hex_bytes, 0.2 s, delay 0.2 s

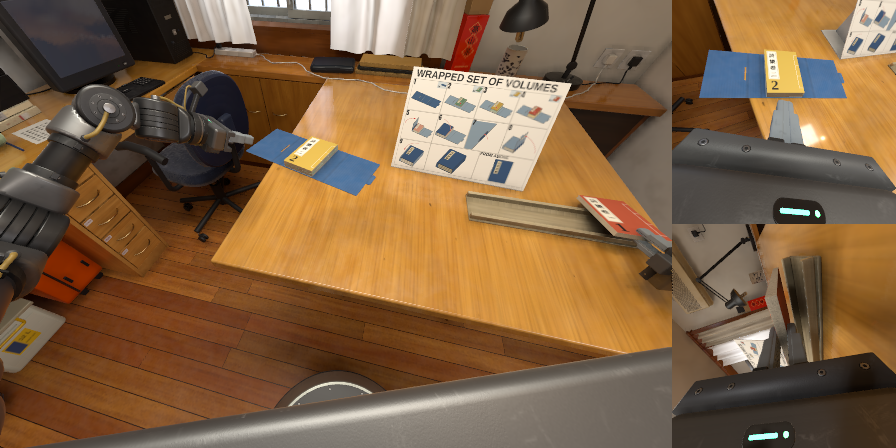R 736 479 348, 11 21 97, -5 98 -21, 11. L -237 368 589, 58 56 59, 72 0 -70, 0. Base. Camera 543, 0 78 63, 100 0 0

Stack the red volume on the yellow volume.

6216B18287ED7977EFFEF800800800800800800FFF800800800
